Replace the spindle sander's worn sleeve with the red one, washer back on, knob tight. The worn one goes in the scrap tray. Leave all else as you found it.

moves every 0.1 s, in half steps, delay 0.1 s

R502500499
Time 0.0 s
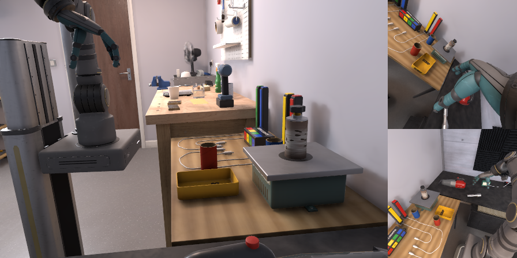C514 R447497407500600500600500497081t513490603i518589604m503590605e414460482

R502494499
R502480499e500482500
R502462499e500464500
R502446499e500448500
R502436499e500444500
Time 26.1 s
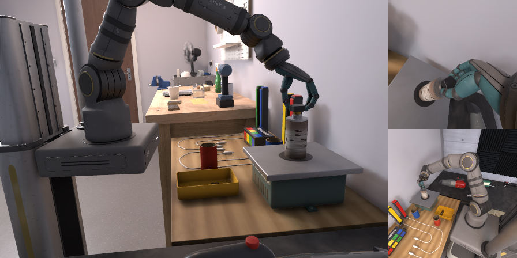C514 R568530422498600500599502490029t515520604i518561605m503563605e469455419

R499498492502354495500
R501496491503352497500
R501496489503352497500t499510498i499492498m500495499
R501498491503372497500t500505499i499497499m500498499
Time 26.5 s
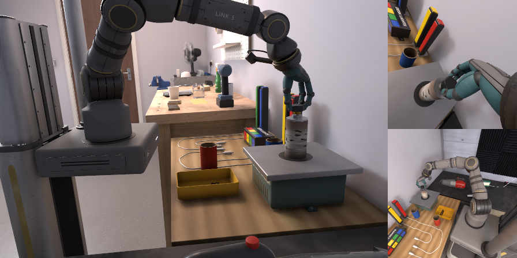C514 R567530422499600499576502565030t513519604i518561605m504562605e473474397

R499500492503402497500t500501500i500501500m500501500
R500500494504454499500t499499500i500501500m500502500
R501500496502502499500t498498500i500501500m500502500
R502498499502556499500t498498500i500501500m500502500e458464487
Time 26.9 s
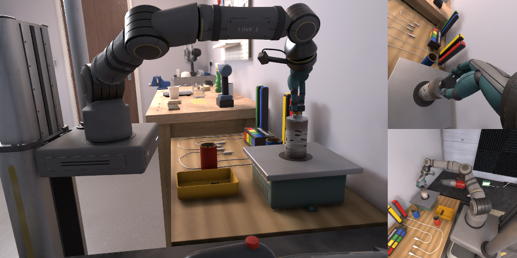C514 R567530421500600500547500588034t514518604i518564605m504565605e480483396

R501498502500600500500t499495500i500503500m500504500
R501500502500630500500t499494500i500505500m500504500
R499502504500642500500i499505500m500502500
R501504502502644499500t500496500i499502500
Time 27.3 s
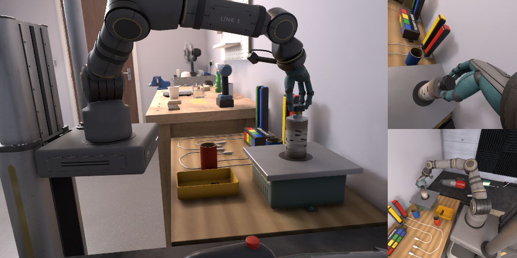C514 R567530422498600499594502535044t513512604i518569605m504568605e470468400

R502500499501644497500t500498500
R503494497501644497500
R506486498501646496500e524466631
R508486497498648494500e541498596
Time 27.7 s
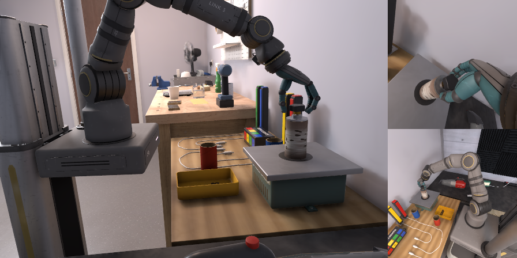C514 R567531422497600502594503466045t513511604i518569605m504568605e470454425

R509488495496650495500
R507494496495650498500
R506496498496648499500t500502500i500499500m500499500
R503500501496628501500t500507500i500493500m500494500
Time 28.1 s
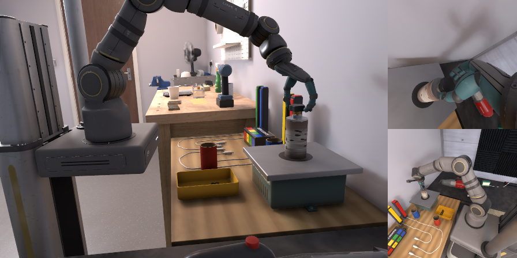C514 R569530420500600502538501408045t513511604i518569605m504568605e481459435

R499502503499600503500t500511500i500488500m500488500
R499502503499564503500t501504500i500499500m500501500
R498502501t501507499i500500499m500503500
Rt502513498i500498499m500503499
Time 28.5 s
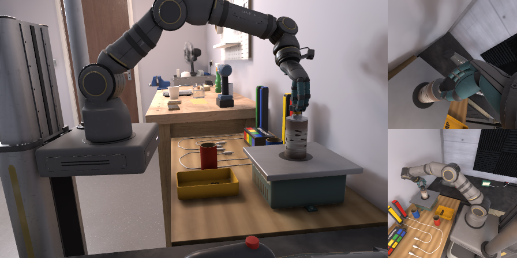C514 R569530421501600501494501400037t512514604i518563605m504565605e490468438

Rt502515497i500494499m500498499
Rt502517497i500492499m500494499
Ri500492499m500494500
R499502496500494500500t502516497i500491499m500495500
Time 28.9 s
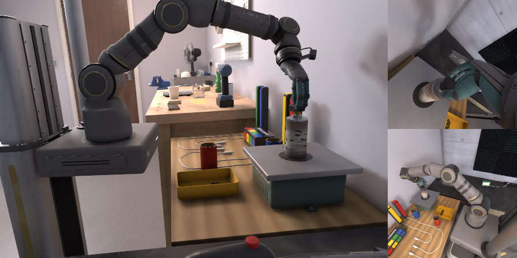C514 R569530421500600500492500400031t512517604i518560605m504561604e491468439

R499502496500480500500t502517496
R499504496500454500500m500497499
R499504498501416502500i499493498
R499504498501382502500t501517496e423432465
